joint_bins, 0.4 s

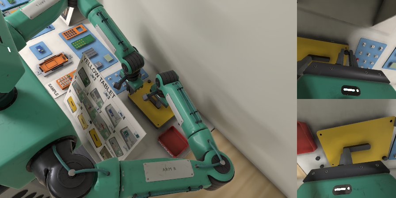R joints 79 37 -93 106 79 -84 70, 541 -137 51, 0 0 -100, 0 100 0, 0. L joints 93 18 -108 108 88 -73 90, 477 1 68, -1 0 -100, 0 100 0, 16. Torso joints 611. Base. Camera 113 -391 948, 40 30 -87, 74 -66 11

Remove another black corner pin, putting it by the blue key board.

128 128 128 128 128 128 128 0 137 163 121 142 130 131 105 0 127 128 128 128
